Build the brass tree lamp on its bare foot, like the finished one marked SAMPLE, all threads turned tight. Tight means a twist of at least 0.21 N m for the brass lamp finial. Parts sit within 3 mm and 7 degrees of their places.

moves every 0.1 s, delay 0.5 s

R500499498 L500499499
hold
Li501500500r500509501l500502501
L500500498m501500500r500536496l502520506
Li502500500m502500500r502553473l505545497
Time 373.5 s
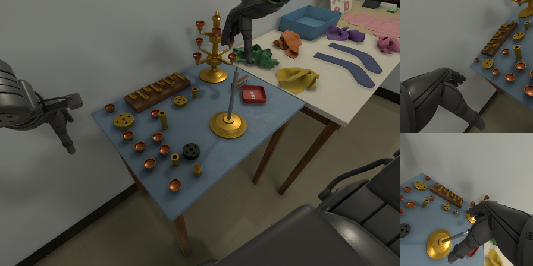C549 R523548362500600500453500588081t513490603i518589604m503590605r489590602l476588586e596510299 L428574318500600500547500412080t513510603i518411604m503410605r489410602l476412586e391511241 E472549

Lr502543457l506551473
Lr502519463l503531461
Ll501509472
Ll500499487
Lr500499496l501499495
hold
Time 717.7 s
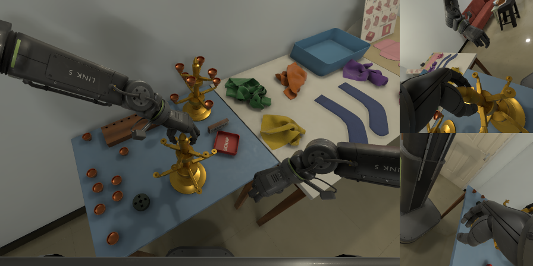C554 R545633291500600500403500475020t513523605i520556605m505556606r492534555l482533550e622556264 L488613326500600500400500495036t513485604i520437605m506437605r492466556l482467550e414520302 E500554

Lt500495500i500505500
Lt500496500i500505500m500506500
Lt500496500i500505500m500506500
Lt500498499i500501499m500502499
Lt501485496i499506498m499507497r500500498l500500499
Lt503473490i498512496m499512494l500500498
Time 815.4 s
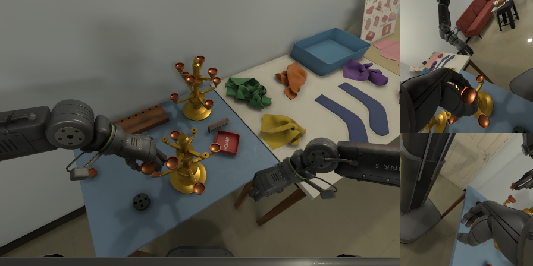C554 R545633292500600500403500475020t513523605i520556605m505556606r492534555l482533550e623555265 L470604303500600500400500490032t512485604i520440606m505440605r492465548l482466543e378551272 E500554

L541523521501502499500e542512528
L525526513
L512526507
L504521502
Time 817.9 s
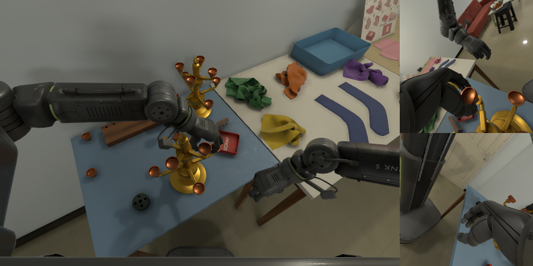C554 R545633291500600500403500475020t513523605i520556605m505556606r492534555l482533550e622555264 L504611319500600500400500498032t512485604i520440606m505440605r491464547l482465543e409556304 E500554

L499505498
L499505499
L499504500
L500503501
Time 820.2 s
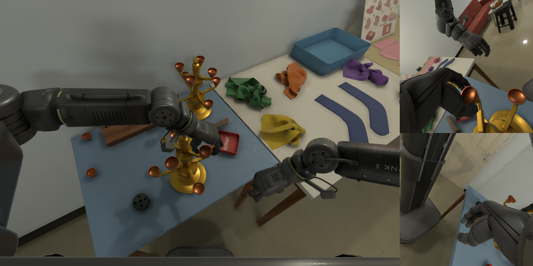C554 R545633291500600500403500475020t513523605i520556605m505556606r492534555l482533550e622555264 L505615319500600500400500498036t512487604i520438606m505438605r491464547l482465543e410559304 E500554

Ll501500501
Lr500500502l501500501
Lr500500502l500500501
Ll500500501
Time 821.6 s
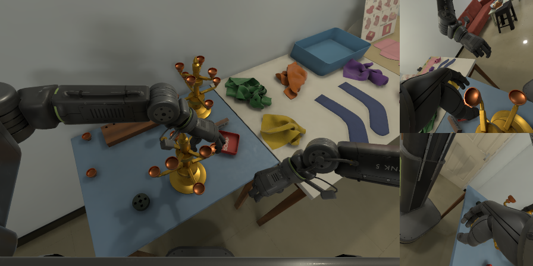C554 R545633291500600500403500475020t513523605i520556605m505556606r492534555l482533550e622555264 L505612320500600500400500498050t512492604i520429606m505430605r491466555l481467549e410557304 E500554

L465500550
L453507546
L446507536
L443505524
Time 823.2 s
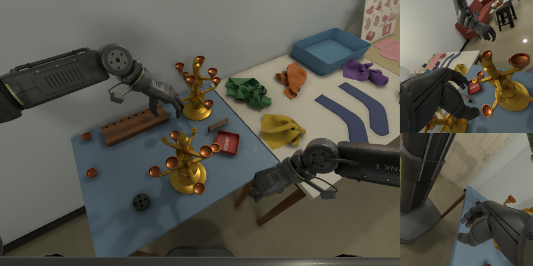C554 R545633291500600500403500475020t513523605i520556605m505556606r492534555l482533550e623555264 L476603345500600500400500498050t512492604i520429606m505430605r491466556l482468550e398555297 E500554

R500529499e499529501 L499528499e501529501
R500530499e499530501 L499530499e501531501
R499526499e500528500 L499526499e501528501
R499518499 L500518499e501519501
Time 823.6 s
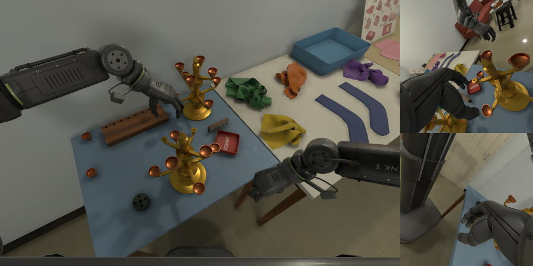C554 R545632291500600501403500475020t513523605i520556605m505556606r492534555l482533550e623554264 L476603345500600500400500498050t512492604i520429606m505430605r491466556l482468550e398554297 E500554

Le501509501
hold
hold
R500500499 L498501499m500499500
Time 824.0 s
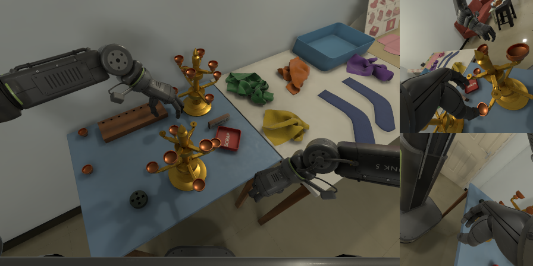C554 R545633291500600500403500475020t513523605i520556605m505556606r492534555l482533550e622554264 L476603345500600500400500498050t512492604i520429606m505430605r491466556l482468550e398553297 E500554

L489504501501497500500t500502500i500498499m500498500
L477508504501494500500m500498500
L462513508502489500500i500499500
L450518511502485500500
L442522513503480501500
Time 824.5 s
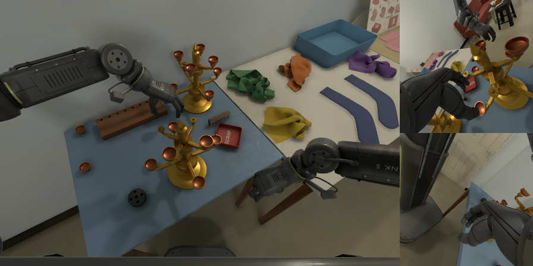C554 R545632291500600500403500475020t513523605i520556605m505556606r492534555l482533550e623555264 L476602345500600500400500498050t512492604i520429606m505430605r491466556l482468550e398554297 E500554

L437523515504477501500
L436524515505473502500
L435524515505471502500e480500474
L436525515505469503500
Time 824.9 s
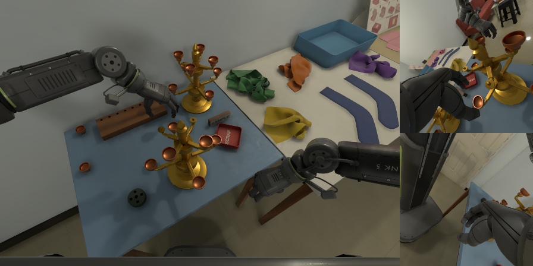C554 R545632291500600500403500475020t513523605i520556605m505556606r492534555l482533550e622555264 L470605346500600501400500493053t512494604i520427605m505428605r491466556l482468550e395555294 E500554

L435525515505468503500
L436525515505467504500
L436525515505466504500
L437526516504466505500
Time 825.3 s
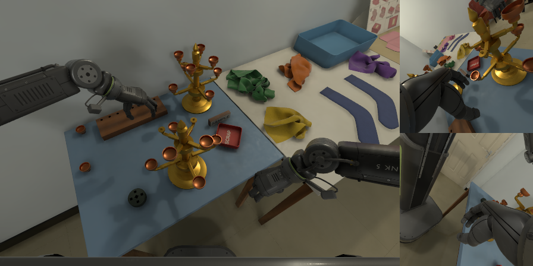C554 R545632291500600500403500475020t513523605i520556605m505556606r492534555l482533550e623555264 L451612352499600505405500469054t512494604i520428605m505428605r491466556l482468550e387557285 E500554

L437526516504466505500
L437526516503466506500
L437527516503467506500
L437527516503469506500e508511511
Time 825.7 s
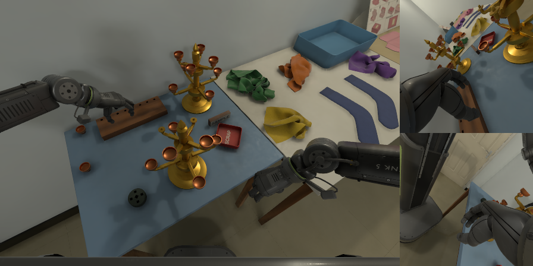C554 R545632291500600500403500475020t513523605i520556605m505556606r492534555l482533550e623555264 L431620357494599508421500438054t512494604i520428605m505428605r491466556l482468550e382557277 E500554

L438528516502471505500e511512514
L439529517502473505500
L442530516501476505500
L449529514501480504500
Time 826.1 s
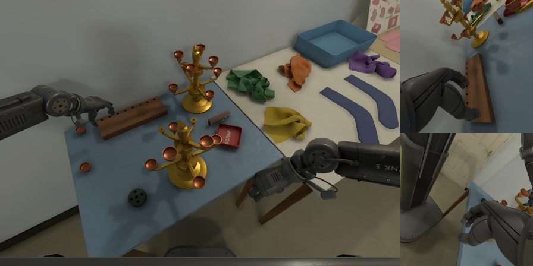C554 R545632292500600500403500475020t513523605i520556605m505556606r492534555l482533550e623555264 L410629363486599508449500414054t512494604i520428605m505428605r491466556l482468550e381559275 E500554

L458527511501485504500
L472525507501490503500
L484521504501494502500
L493514501
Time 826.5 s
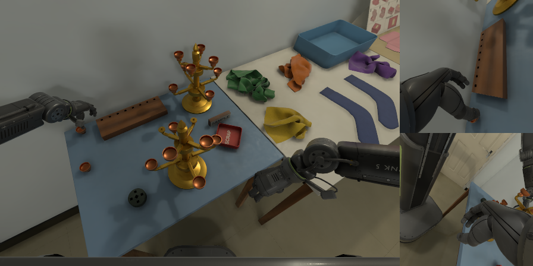C554 R545632292500600500403500475020t513523605i520556605m505556606r492534555l482533550e623555264 L390638369479598504480500402054t512494604i520428605m505428605r491466556l482468550e383562278 E500554

hold
hold
L501500499
hold
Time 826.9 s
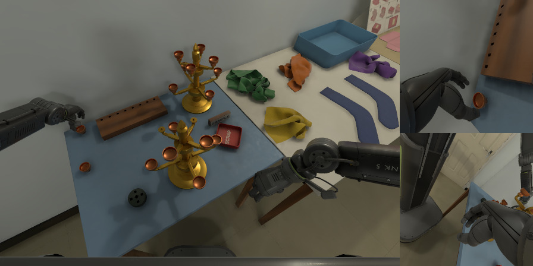C554 R545632291500600500403500475020t513523605i520556605m505556606r492534555l482533550e623555264 L375647373475597500499500400054t512494604i520428605m505428605r491466556l482468550e390569284 E500554

hold
hold
hold
hold
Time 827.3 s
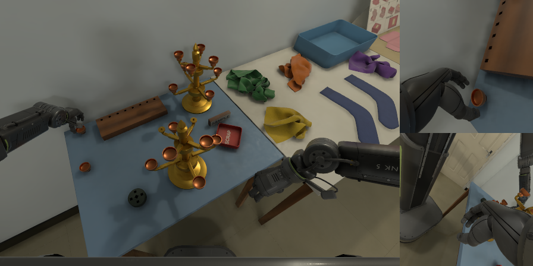C554 R545632291500600500403500475020t513523605i520556605m505556606r492534555l482533550e623555264 L373651373474597500502500400054t512494604i520428605m505428605r491466556l482468550e392572286 E500554

hold
L501499499
L502499499
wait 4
L501504499
L500509499499500500500
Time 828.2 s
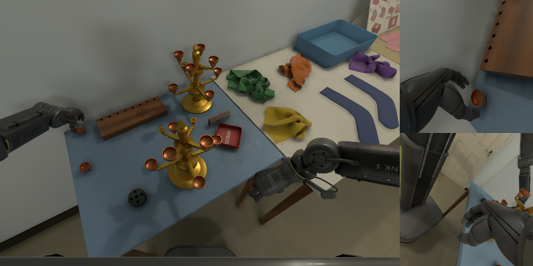C554 R545632291500600500403500475020t513523605i520556605m505556606r492534555l482533550e623555264 L373651373474597500502500400054t512494604i520428605m505428605r491466556l482468550e393572286 E500554

L500513499
L499514498
L499515498
L499514498
hold
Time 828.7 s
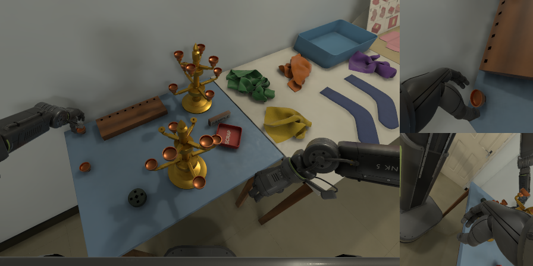C554 R545632291500600500403500475020t513523605i520556605m505556606r492534555l482533550e623555264 L373652373474597500502500400054t512494604i520428605m505428605r491466556l482468550e393572286 E500554

L500505499
L500501499
hold
hold
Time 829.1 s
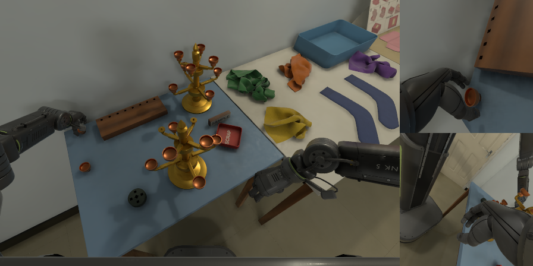C554 R545632291500600500403500475020t513523605i520556605m505556606r492534555l482533550e623555264 L373657373474597499502499400054t512494604i520428605m505428605r491466556l482468550e396575288 E500554

hold
Lt500494500i500505500m500505500
hold
Li500505500m500505500
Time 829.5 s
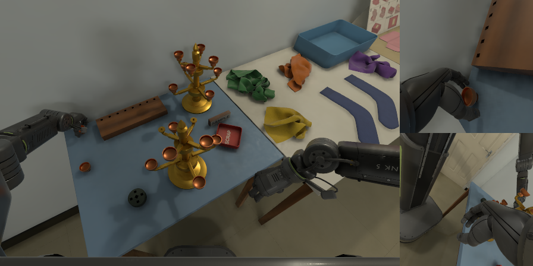C554 R545632291500600500403500475020t513523605i520556605m505556606r492534555l482533550e623555264 L373659373474597499502499400054t512494604i520428605m505428605r491466556l482468550e399577289 E500554

Lt500496500i500505500m500505500
Lt500496500i500505500m500505500
Lt500496500i500505500m500505500
Lt500496500i500505500m500505500
Lt500499500i500506500m499500500
Li500501500m500501500
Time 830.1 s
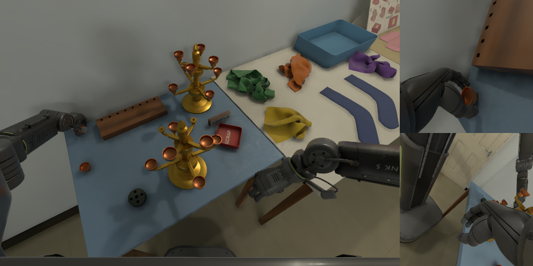C554 R545632291500600500403500475020t513523605i520556605m505556606r492534555l482533550e623555264 L372659373474597499502499400044t512489604i520432605m505432605r491466556l482468550e399578289 E500554

Lt501495499i499502499m500502499r500500499l500500499
Lt501489499i499503499m500505499r500500497l501500498
Lt501491499m500504499
L501495499t500491499i500505499m500505499l501499498
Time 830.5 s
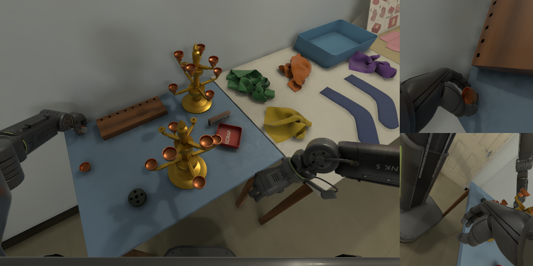C554 R545632291500600500403500475020t513523605i520556605m505556606r492534555l482533550e623555264 L372659373474597499502499400035t512486604i520438606m505438605r491466556l482468550e399578289 E500554

L501490499r500500498l501500498
L501484498r500500498
L503480497500501500500r500500498l500500498
L508474495500504500500r500500498l500500498e480478490
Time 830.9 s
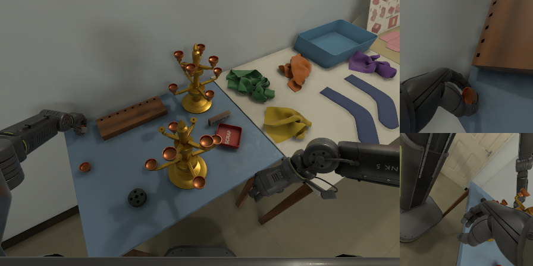C554 R545632291500600500403500475020t513523605i520556605m505556606r492534555l482533550e623555264 L372659373474597499502499400033t513485604i520439605m505438605r491466555l482468549e399578289 E500554

L518468491500508500500t501490498r500500498
L531463486500513499500i499505499r500500498l500499498
L543459481500519499500t501488498i499506499m500506498r500499498
L552457477500524499500
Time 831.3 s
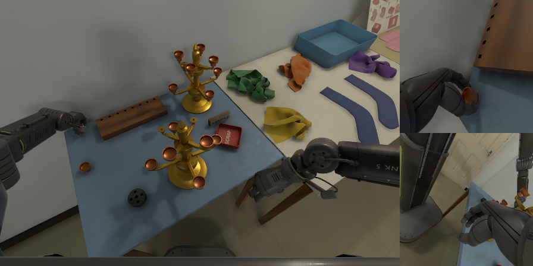C554 R545632291500600500403500475020t513523605i520556605m505556606r492534555l482533550e623555264 L372657373474597499502499400033t512485605i520440605m505439605r492466552l483467547e397576288 E500554

L557456475500528500500r500499499l500499499
L560457474500532500500r500499499
L561458474500535499500
L562460474500537499500
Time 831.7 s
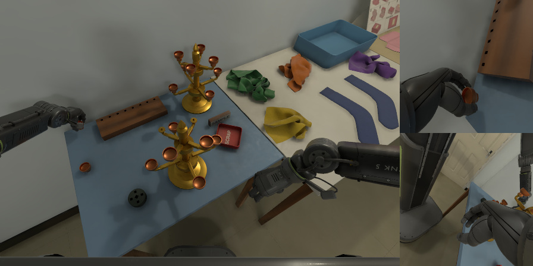C554 R545633291500600500403500475020t513523605i520556605m505556606r492534555l482533550e623555264 L377648372474596501495499400032t512484604i520440605m505438605r492466550l482467545e389568283 E500554

L562461474499538499500
L563461474499539499500e495486493
L563461474499540499500e498488499
L563461474500540499500e500488503
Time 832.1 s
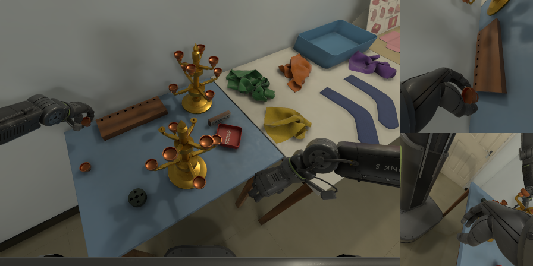C554 R545633291500600500403500475020t513523605i520556605m505556606r492534555l482533550e623555264 L394635365475596508467500406032t512484604i520440605m505439605r492465548l482466543e380560274 E500554

L562462474500540499500
L562462474500539499500
L563462475500538499500
L563463474499537499500
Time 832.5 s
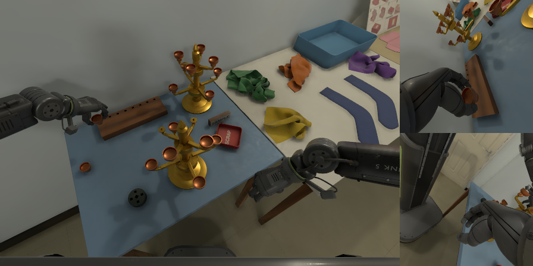C554 R545633292500600500403500475020t513523605i520556605m505556606r492534555l482533550e623555265 L413622357480596517432499426032t512484604i520440605m505439605r492465548l482465543e377555269 E500554

L564464474499535499500
L564467474499532499500
L564469475500529499500e520491533
L559476477500524499500e522494532
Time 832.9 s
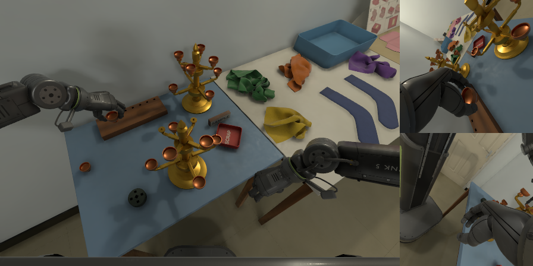C554 R545632292500600500403500475020t513523605i520556605m505556606r492534555l482533550e623555264 L433610349489596524408499461032t512484604i520440605m505439605r492465548l482465543e377551270 E500554

L551486479500519499500e520496528
L536499484500512500500
L521510490500507500500
L509512495
